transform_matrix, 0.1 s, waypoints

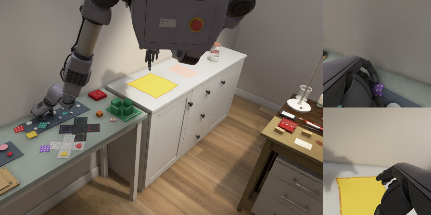R 623 -13 195, 0 0 -100, 100 0 0, 96, tips 15 -12 123, 26 105 124, 5 106 125, -16 106 122, -40 102 103. L 345 569 1, 29 -3 -95, 7 -100 6, 15, tips 16 -26 107, 23 -69 109, 5 -43 73, -11 -40 65, -27 -38 58. Base. Camera -855 189 872, 82 -17 -55, -14 -98 10
right matrix: 0.000 1.000 0.000 0.623 1.000 0.000 0.000 -0.013 0.000 0.000 -1.000 0.195; gripper: 0.096; thumb: 0.015 -0.012 0.123; index: 0.026 0.105 0.124; middle: 0.005 0.106 0.125; ring: -0.016 0.106 0.122; little: -0.040 0.102 0.103
left matrix: 0.953 0.072 0.295 0.345 0.086 -0.996 -0.034 0.569 0.291 0.058 -0.955 0.001; gripper: 0.015; thumb: 0.016 -0.026 0.107; index: 0.023 -0.069 0.109; middle: 0.005 -0.043 0.073; ring: -0.011 -0.040 0.065; little: -0.027 -0.038 0.058
base: 0.000 0.000 0.000

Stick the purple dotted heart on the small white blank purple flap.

right matrix: 0.000 1.000 0.000 0.623 1.000 0.000 0.000 -0.014 0.000 0.000 -1.000 0.195
left matrix: 0.953 0.074 0.295 0.344 0.087 -0.996 -0.033 0.568 0.291 0.058 -0.955 0.001; gripper: 0.000; thumb: 0.016 -0.029 0.107; index: 0.023 -0.066 0.108; middle: 0.005 -0.043 0.069; ring: -0.011 -0.040 0.062; little: -0.027 -0.038 0.055
